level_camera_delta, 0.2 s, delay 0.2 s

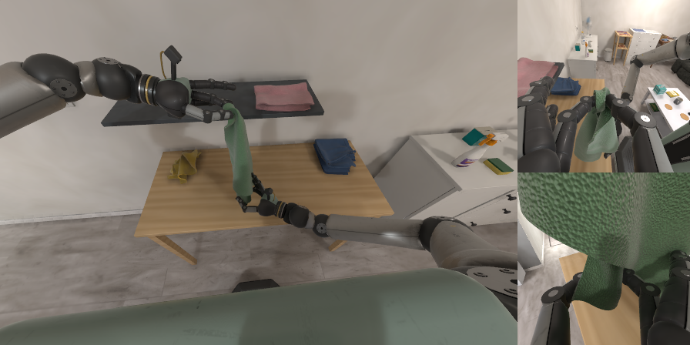R -66 592 346, -90 10 42, 42 0 91, 17, tips 0 -19 144, 23 93 137, 0 16 146, -23 96 135. L -78 237 371, 95 31 1, 2 -1 -100, 0, tips 0 10 146, 23 -78 145, 0 -7 148, -23 -78 145. Base. Head -6 52. Camera 766, 0 79 61, 100 0 0

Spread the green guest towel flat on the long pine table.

R503500498500500501510t500493501i500506495m500508501r500504496 L500500500500500500501t500471483i500500500m500541471 B500500500 E500499
